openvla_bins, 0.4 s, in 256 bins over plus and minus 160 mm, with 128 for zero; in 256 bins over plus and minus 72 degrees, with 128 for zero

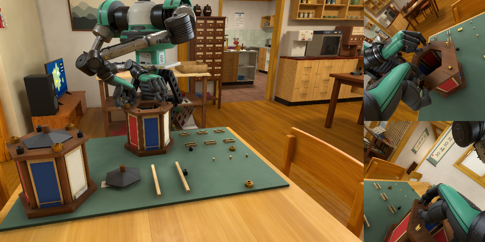R -85 -98 1020, 35 94 -4, 60 -26 -76, 15, tips 15 32 124, 24 62 125, 6 62 125, -10 40 66, -21 39 60. L -225 -56 967, 0 94 33, -72 23 -65, 14, tips 17 -27 106, 17 -67 109, 6 -45 63, -10 -43 56, -22 -42 51. Base. Camera 468, 0 -94 -34

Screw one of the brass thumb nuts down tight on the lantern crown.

128 128 128 128 128 128 82 128 128 128 128 128 128 128 128 128 128 128 128 128 128 128 127 129 126 128 48 99 53 128 130 128 127 124 127 128 129 133 128 130 133 128 129 132 128 128 128
